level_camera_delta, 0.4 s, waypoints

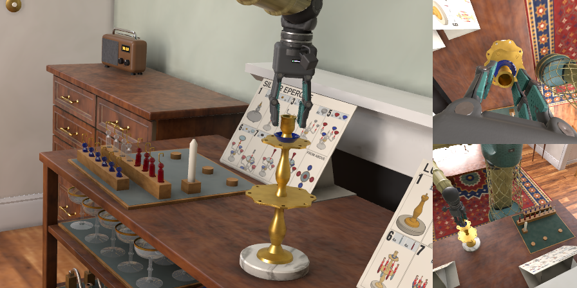R 170 321 1439, 0 100 0, -100 0 -1, 43. Base. Camera 657, 2 26 96, 100 -7 0

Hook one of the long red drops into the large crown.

R496484502500500500500 B500500500
